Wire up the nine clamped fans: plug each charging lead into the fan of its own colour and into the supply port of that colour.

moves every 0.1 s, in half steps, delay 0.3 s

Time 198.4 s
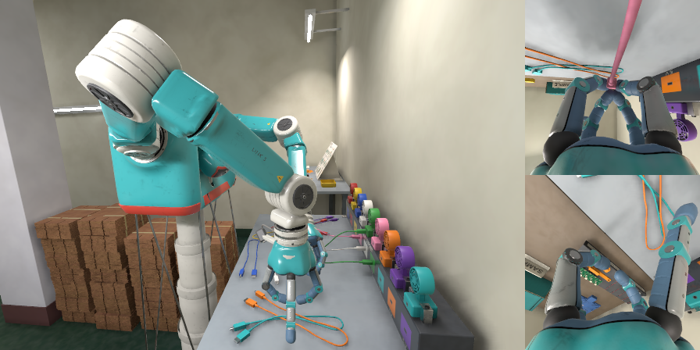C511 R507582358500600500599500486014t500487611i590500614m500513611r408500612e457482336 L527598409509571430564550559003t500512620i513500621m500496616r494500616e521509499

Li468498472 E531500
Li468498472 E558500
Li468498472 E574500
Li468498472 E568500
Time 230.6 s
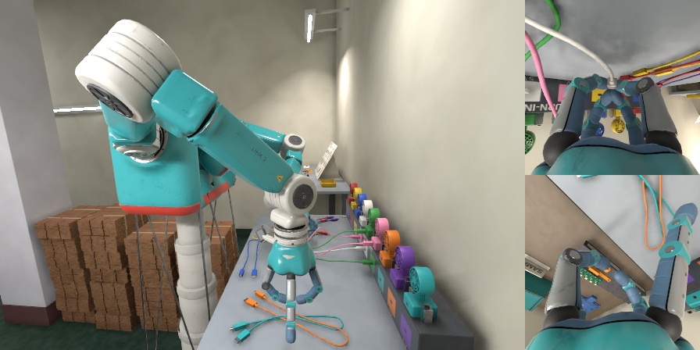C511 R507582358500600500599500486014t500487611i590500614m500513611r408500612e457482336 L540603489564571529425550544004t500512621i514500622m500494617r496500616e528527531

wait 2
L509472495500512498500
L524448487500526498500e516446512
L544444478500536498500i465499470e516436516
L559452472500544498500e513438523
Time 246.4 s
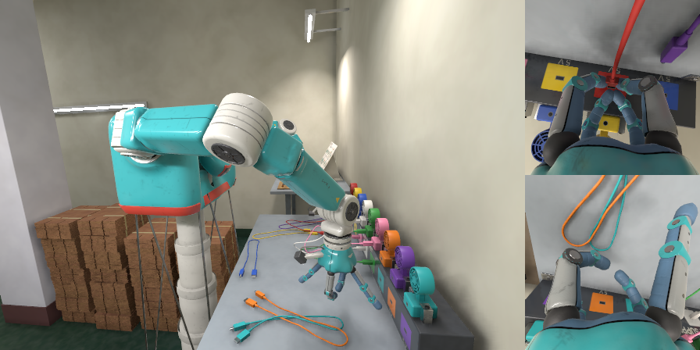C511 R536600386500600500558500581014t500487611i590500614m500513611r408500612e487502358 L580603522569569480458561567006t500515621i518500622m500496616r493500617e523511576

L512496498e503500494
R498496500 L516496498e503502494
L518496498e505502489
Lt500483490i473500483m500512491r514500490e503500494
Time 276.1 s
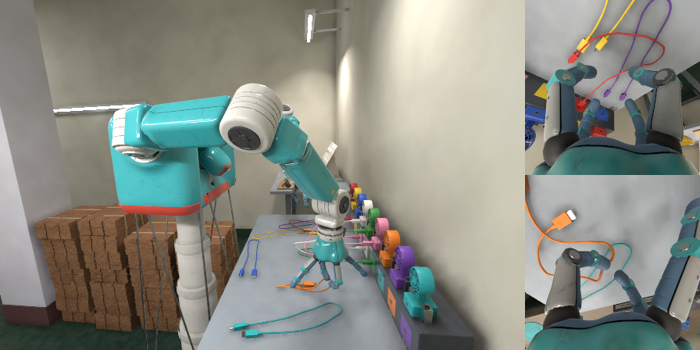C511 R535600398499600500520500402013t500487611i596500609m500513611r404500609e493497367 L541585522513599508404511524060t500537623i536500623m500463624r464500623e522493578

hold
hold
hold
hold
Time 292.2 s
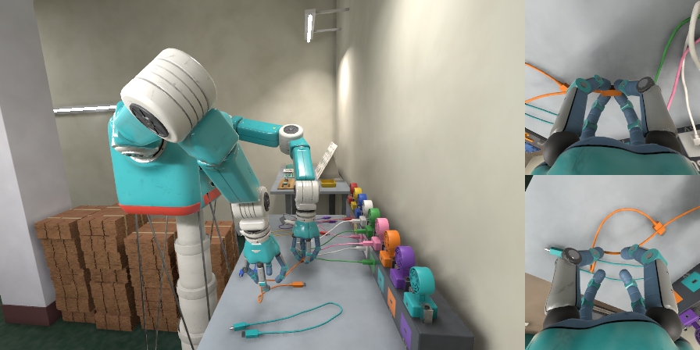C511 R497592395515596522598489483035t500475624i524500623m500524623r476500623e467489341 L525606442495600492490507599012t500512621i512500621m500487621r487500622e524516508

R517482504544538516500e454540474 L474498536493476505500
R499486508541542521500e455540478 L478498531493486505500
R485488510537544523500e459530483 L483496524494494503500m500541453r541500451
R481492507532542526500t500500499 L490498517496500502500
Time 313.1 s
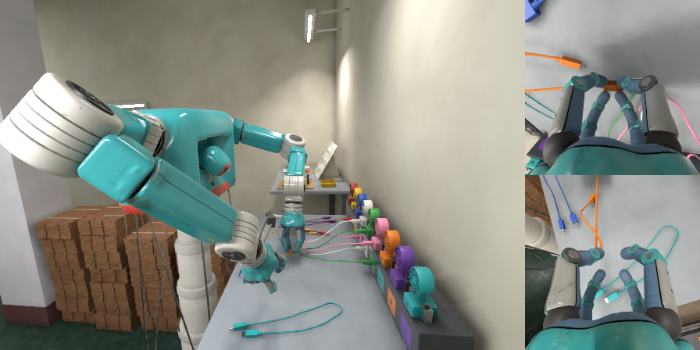C511 R497586389524574563533554423035t500476623i524500623m500524623r476500623e439498328 L517605457492597479462516591018t500517622i518500623m500486622r486500622e529527536

hold
Lm500517489
Li480500489
hold
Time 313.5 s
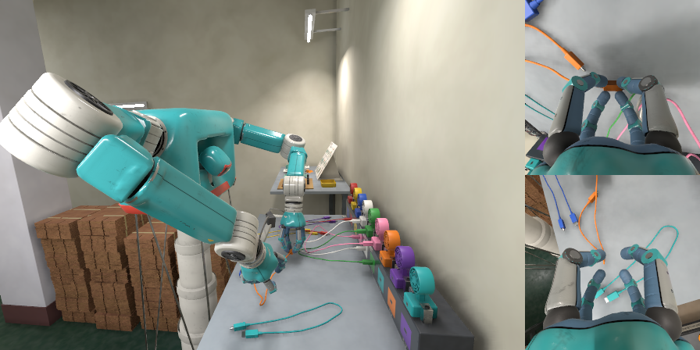C511 R497586389524574563533554423033t500477622i524500623m500524623r476500623e439498328 L517605457492598480461516591018t500517622i518500623m500486622r486500622e529527536

L499498490502504498500
L498498468504512498500
L498498452508524497500
L499498448511534494500
L501500447513542492500
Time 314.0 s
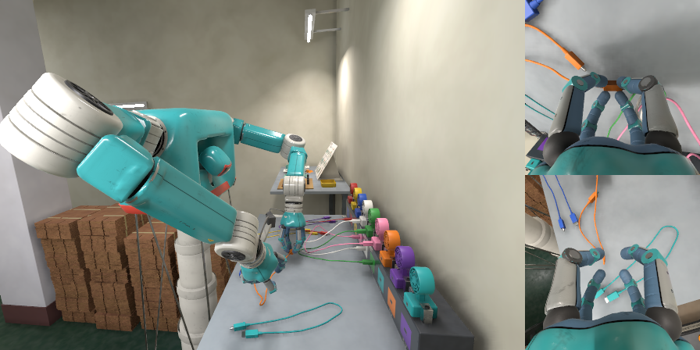C511 R497586389524574563533554423034t500476623i524500623m500524623r476500623e439498328 L517605457492598480463516591018t500517622i518500623m500486622r486500622e529527535

L503500447513548490500
L508504451513548488500
L514508456510544487500
L515514464507534489500
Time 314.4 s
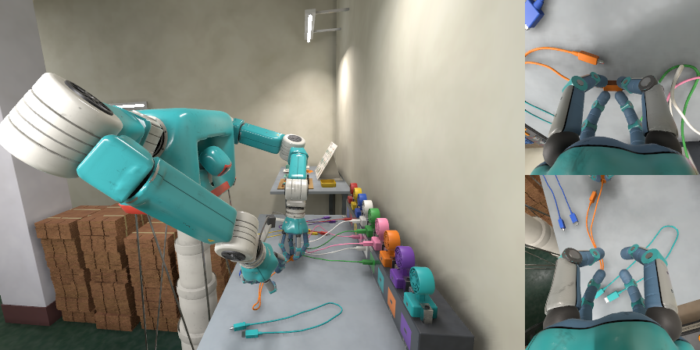C511 R497586389524574563533554423034t500476623i524500623m500524623r476500623e439498328 L517606446492599490486509599018t500517622i518500623m500486622r486500622e526526519

L511522476503522494500
L506522487502512498500t500488494i482500491m500515491r515500491
Lt500496498i492500496m500505496r505500496
Lt500506500i504500500m500492500r493500500
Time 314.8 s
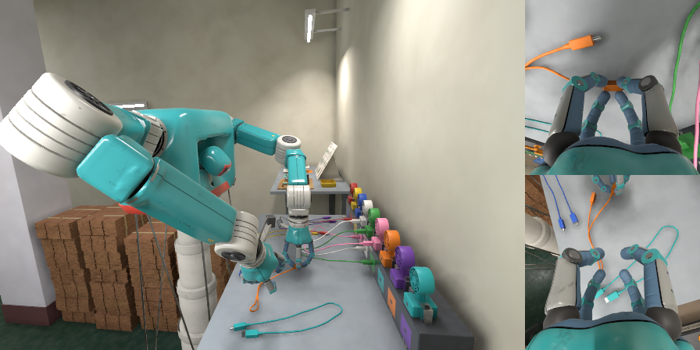C511 R497586389524574563533554423034t500476623i524500623m500524623r476500623e439498328 L521609436499600499520501598018t500517622i518500623m500486622r486500622e518528503

L500500500500500498500t500509501i508500501m500488501r488500501
Lt500510501i510500501m500487501r487500501e501492496
L498498500t500506501m500491501r491500501
Lt500502500i503500500m500497500r497500500
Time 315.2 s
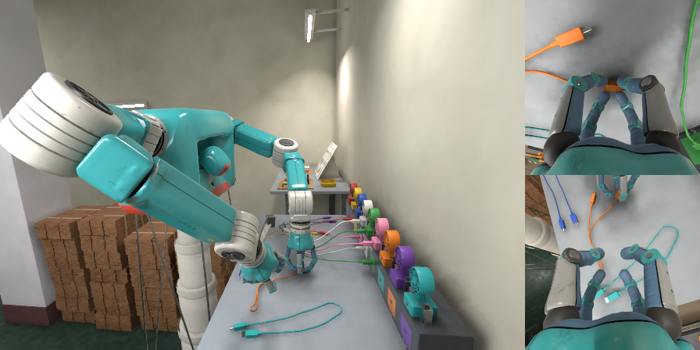C511 R497586389524574563533554423034t500476623i524500623m500524623r476500623e439498328 L521611435500600500524500597020t500518622i518500622m500485622r485500622e517529502

Lt500499500
Lt500499500i499500500
hold
R511498511494504503500 L496484501
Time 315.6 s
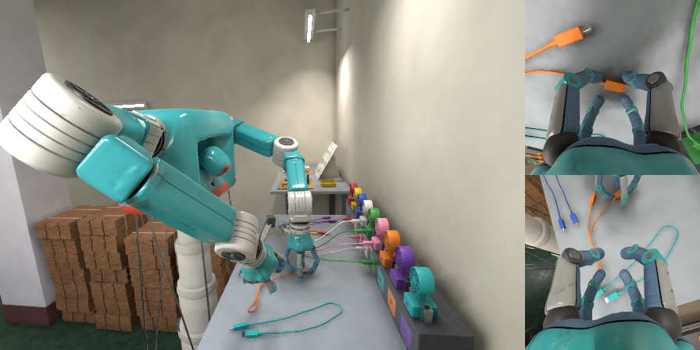C511 R497586389524574563533554423034t500476623i524500623m500524623r476500623e439498328 L521611435500600500524500597040t500527623i527500623m500473623r473500623e518527501

R536496526483510508500 L496460502
R555494535476516513500e613440544 L498442512498498500500
R557494537474518515500e625428564 L500438530496492499500
R553494535474520515500e631418592 L499438542496488497500
R559494535470522520500e635416626 L504444560491484493500
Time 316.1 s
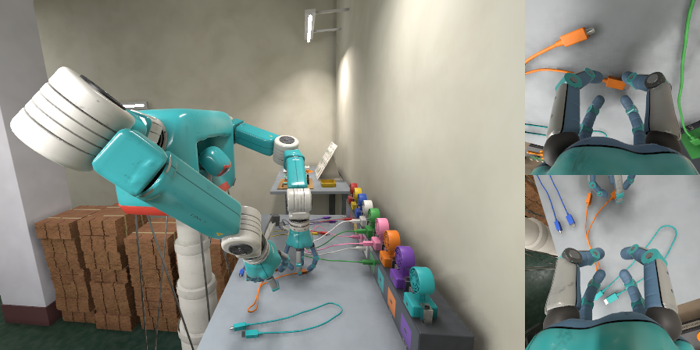C511 R500586391524578558529551419034t500476623i524500623m500524623r476500623e446494330 L521608435500600500524500597039t500526623i526500623m500474623r474500623e519525502

R572492541463528527500e615444628 L512456589487478490500
R572496541458532532500e589486608 L518470611484474488500t500495500i495500500m500504500r504500500
R558504529460534535500 L523480614484470486500
R518510502465536539500 L529490611484468484500m500504500r504500500
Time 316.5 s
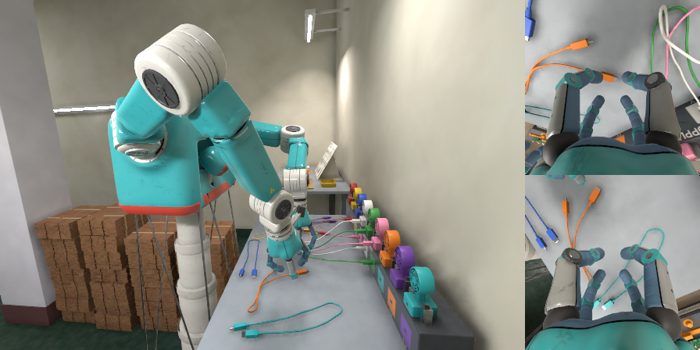C511 R513586398520590538511537408034t500476623i524500623m500524623r476500623e474478349 L521595444504600495516504599039t500526623i526500623m500474623r474500623e527516514

R470514472467534543500 L536498610486466482500t500495498i493500498m500507498r507500498
R441516453469532544500 L540502610487466479500t500499500i499500500m500502500r502500500
R432518444472532546500 L542504607487466477500t500501500
R432518442476532547500 L546506605487466477500t500502501
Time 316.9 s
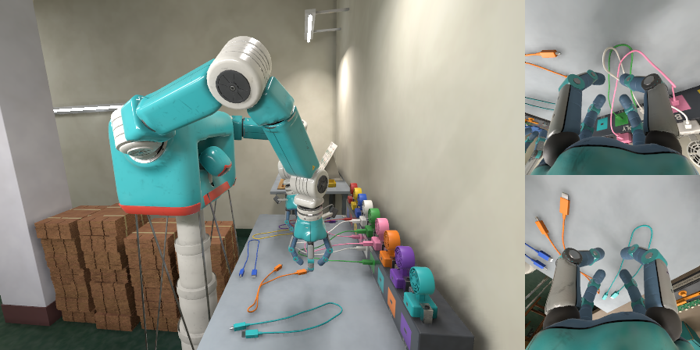C511 R524587403499600507481507402034t500476623i524500623m500524623r476500623e490478369 L528591468517597485495516599032t500522623i522500623m500477623r477500623e532510541

R432518442480532547500e501554478 L548508607489464477500
R432518444484530546500e491562463 L548506605491464475500
R432518442487526542500e487566459 L550504602493466475500
R437518448490522536500e483556462 L554502602495468476500
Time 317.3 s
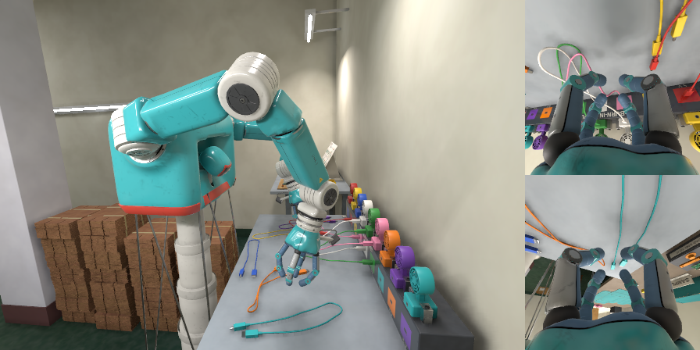C511 R510591391465593491461477411034t500476623i524500623m500524623r476500623e493484371 L538592491536591482473529592029t500521623i521500623m500479623r479500623e528512566

R446514455496518529500 L559498599497468476500
R461510467498512518500e483532474 L562500593499470478500
R480504482e490520483 L568506588499474480500
L566510572500478482500
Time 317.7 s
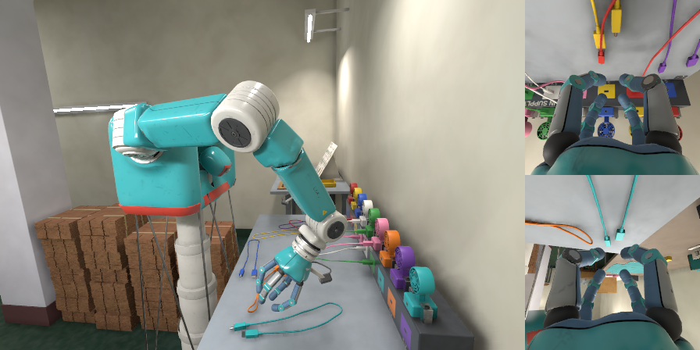C511 R495595379436576493454455423034t500476623i524500623m500524623r476500623e490498363 L550593514556582489457541580029t500522623i521500623m500479623r479500623e519514583

R498496502 L557518551500484488500e498512500
L542514527
L517508510500498498500
hold
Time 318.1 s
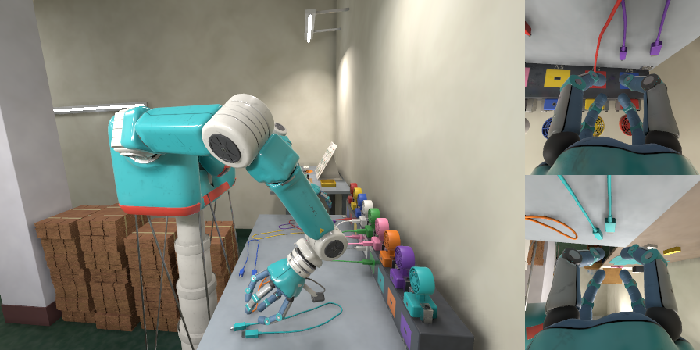C511 R490597374429571496454450426034t500476623i524500623m500524623r476500623e487502359 L565595533569573501448549570029t500522623i521500623m500479623r479500623e513515591

hold
L498496498
hold
hold
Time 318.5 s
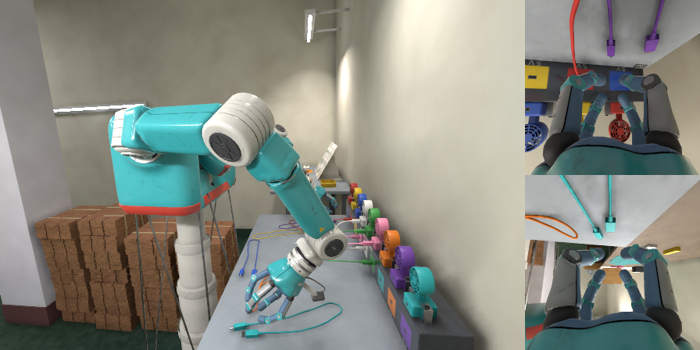C511 R490597374429571496454450426034t500476623i524500623m500524623r476500623e488502359 L571597536571571503447550568029t500522623i521500623m500479623r479500623e514516590

L500496498
hold
hold
hold
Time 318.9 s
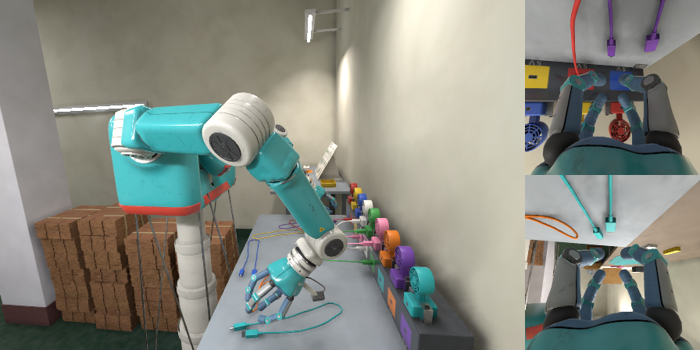C511 R490597374430571496454451426034t500476623i524500623m500524623r476500623e488502359 L570597536571571503447550568029t500522623i521500623m500479623r479500623e514516590

R488524500508502501500
R478550499514504502500
R479556497512504500500
R490546499506502499500m500499500r501500500
R494532503t500507498i490500497m500490497r510500497
